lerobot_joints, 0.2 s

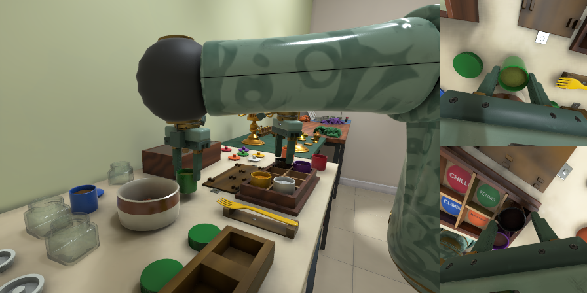R joints 105 22 -100 102 123 -98 51, 466 -60 72, 0 0 -100, 85 -53 0, 65. L joints 94 45 -86 89 120 -109 2, 554 265 63, 0 0 -100, -97 -23 0, 52. Torso joints 273. Base. Camera 104 594 265, 69 -69 -22, -70 -71 3
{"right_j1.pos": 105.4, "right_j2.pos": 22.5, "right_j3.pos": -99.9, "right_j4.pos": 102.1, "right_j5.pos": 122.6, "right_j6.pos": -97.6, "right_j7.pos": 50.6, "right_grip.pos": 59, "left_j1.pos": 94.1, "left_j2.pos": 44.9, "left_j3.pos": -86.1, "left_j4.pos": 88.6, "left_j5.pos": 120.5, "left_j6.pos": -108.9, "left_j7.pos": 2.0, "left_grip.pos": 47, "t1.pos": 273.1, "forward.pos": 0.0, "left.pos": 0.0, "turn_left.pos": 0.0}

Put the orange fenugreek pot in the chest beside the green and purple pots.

{"right_j1.pos": 107.0, "right_j2.pos": 27.0, "right_j3.pos": -99.2, "right_j4.pos": 101.9, "right_j5.pos": 125.3, "right_j6.pos": -99.7, "right_j7.pos": 46.5, "right_grip.pos": 66, "left_j1.pos": 99.6, "left_j2.pos": 43.5, "left_j3.pos": -87.1, "left_j4.pos": 90.9, "left_j5.pos": 126.7, "left_j6.pos": -113.5, "left_j7.pos": 8.0, "left_grip.pos": 38, "t1.pos": 273.2, "forward.pos": 0.0, "left.pos": 0.0, "turn_left.pos": 0.0}
